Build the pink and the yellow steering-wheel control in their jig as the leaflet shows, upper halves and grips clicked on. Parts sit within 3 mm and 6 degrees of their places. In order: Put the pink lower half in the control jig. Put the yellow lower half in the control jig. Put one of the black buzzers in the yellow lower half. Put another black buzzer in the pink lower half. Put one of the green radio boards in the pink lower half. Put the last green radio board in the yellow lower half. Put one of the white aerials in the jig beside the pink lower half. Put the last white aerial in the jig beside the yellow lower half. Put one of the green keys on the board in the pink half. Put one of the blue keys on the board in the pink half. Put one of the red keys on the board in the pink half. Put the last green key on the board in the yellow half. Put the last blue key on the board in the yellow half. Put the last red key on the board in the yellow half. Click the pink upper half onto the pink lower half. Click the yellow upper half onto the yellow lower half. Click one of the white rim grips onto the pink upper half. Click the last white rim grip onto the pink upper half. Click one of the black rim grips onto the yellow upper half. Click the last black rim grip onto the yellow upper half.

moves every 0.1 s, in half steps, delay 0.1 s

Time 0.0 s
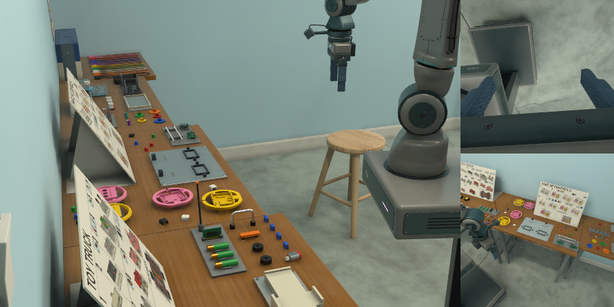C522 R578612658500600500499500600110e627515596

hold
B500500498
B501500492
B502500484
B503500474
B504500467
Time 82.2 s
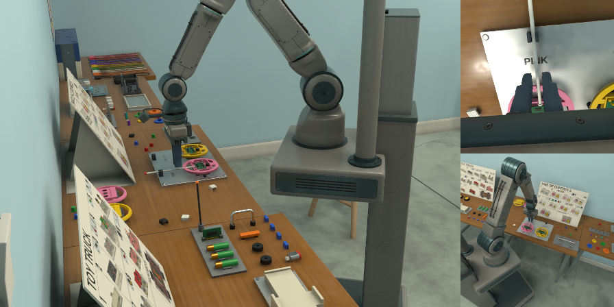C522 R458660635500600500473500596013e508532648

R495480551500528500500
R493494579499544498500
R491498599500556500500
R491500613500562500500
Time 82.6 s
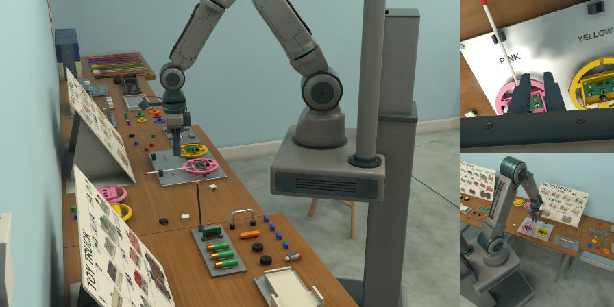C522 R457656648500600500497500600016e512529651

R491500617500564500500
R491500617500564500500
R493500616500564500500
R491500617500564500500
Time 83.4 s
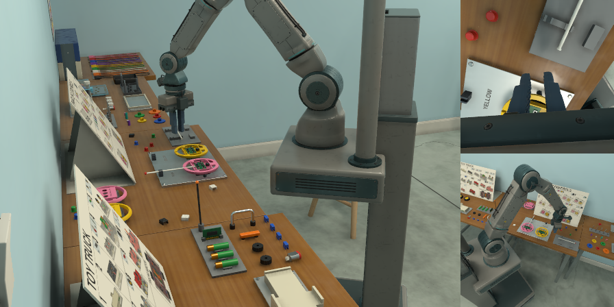C522 R454656696500600500578500562016e509534667

R493520598500556500500
R495524573500540500500
R497520546501526502500
R499512521
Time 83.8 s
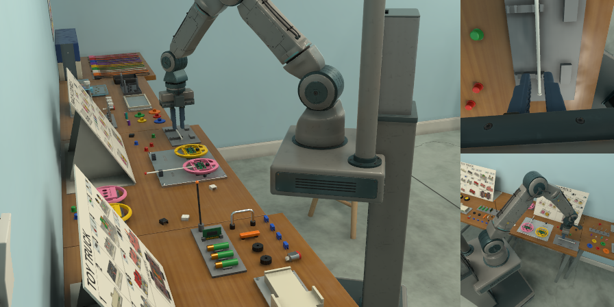C522 R453660714500600499595500531016e503541675

hold
hold
hold
R500510500
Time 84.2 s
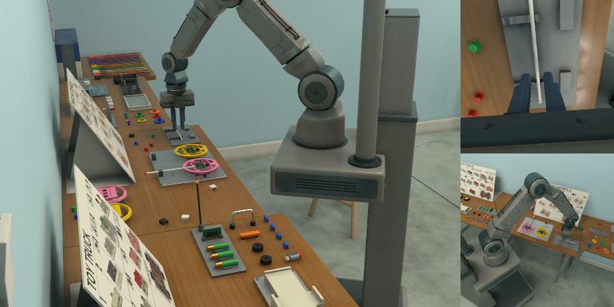C522 R453661716500600500596500528016e503542676

R500522500
R502528499
R502524499
R500514500
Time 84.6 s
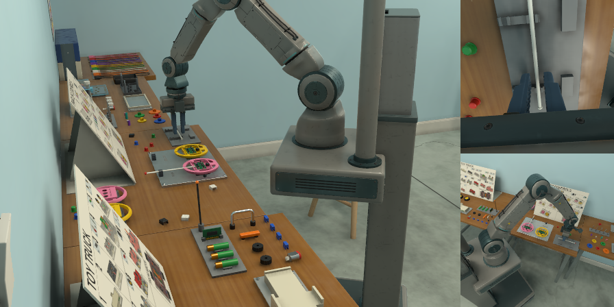C522 R453666716500600500596500528016e501544677

hold
hold
R500498500500500500484
R500500500
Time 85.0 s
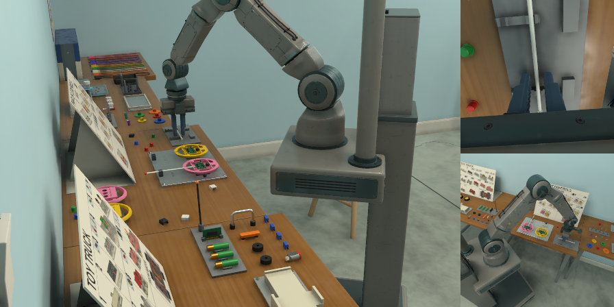C522 R453667716500600500596500528011e500545677

hold
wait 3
R500490500
R502478499
R501462493500494500500
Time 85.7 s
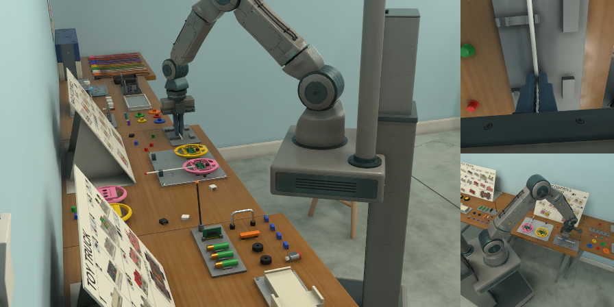C522 R453666716500600500596500528003e500544677

R499456483500486500500
R496464464500468500500
R496480444499450498500
R497492428502434499500
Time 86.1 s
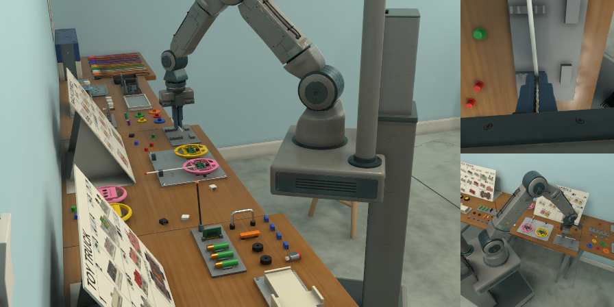C522 R453658712499600500592501539003e505540674

R495496418500426500500
R495498414500422500500
R493500415500422500500
R495500414500424500500
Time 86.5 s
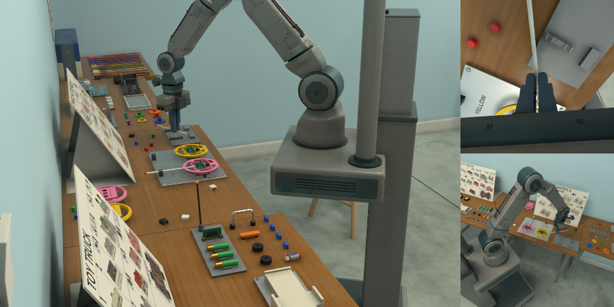C522 R452657696500600500561500580003e507536670

R495500414500424500500
R496500416500424500500
R495502418500426500500
R497508433498438501500
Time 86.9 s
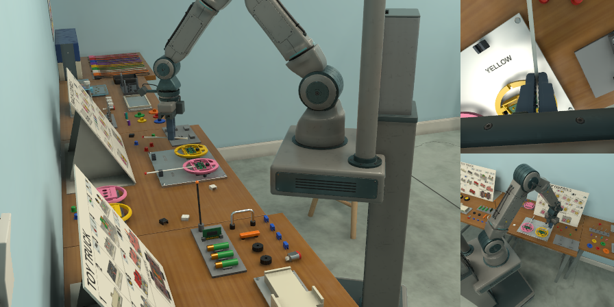C522 R450657678500600500509500600003e508534666

R498514448498454501500
R500520471500474500500
R499520487500488500500
R499512498
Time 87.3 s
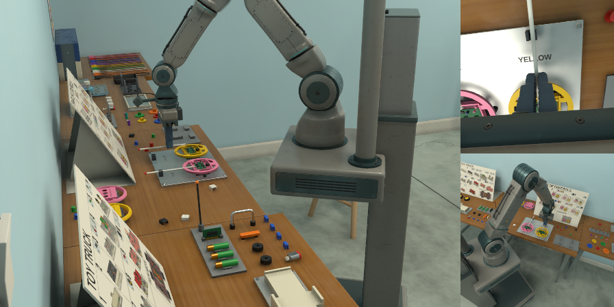C522 R450660667500600500474500597003e507535664

hold
hold
hold
R500500500
R500504500
